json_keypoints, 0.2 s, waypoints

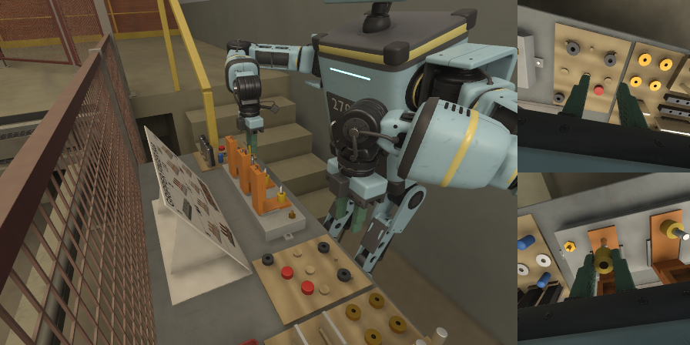R 377 -163 120, 0 1 -100, 0 100 1, 22. L 357 315 162, -1 1 -100, 0 100 1, 38. Base. Camera 683 643 546, -32 -79 -52, -92 40 -4
{"right": {"points": [376.8, -163.9, 240.4, 377.1, -184.3, 120.3, 376.9, -142.1, 120.6]}, "left": {"points": [358.5, 314.5, 282.4, 357.1, 344.3, 162.7, 356.9, 286.7, 162.2]}, "base": [0.0, 0.0, 0.000]}

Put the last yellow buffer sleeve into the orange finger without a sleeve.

{"right": {"points": [376.9, -163.9, 234.4, 376.7, -173.6, 114.4, 376.6, -153.3, 114.5]}, "left": {"points": [358.4, 314.8, 282.5, 357.7, 344.5, 162.7, 357.8, 286.9, 162.2]}, "base": [0.2, -0.2, 0.000]}
